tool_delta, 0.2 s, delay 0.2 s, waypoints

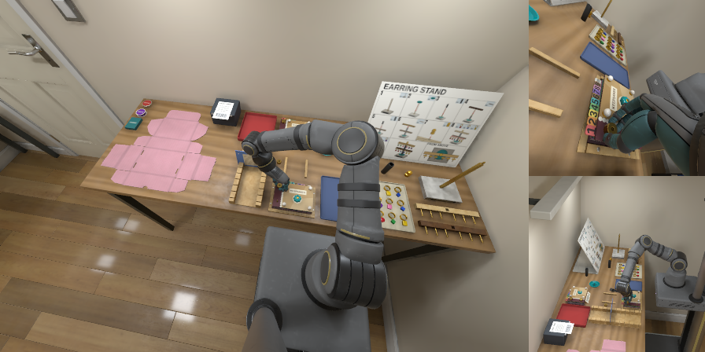R 60 667 347, 0 100 0, 81 0 -59, 13, tips 13 25 104, 18 52 105, 3 49 105. Base. Head 9 60. Camera 707, 0 86 50, 100 0 0

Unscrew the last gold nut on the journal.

R501499500500500530499t500499500i500501500m500501500 B500499500
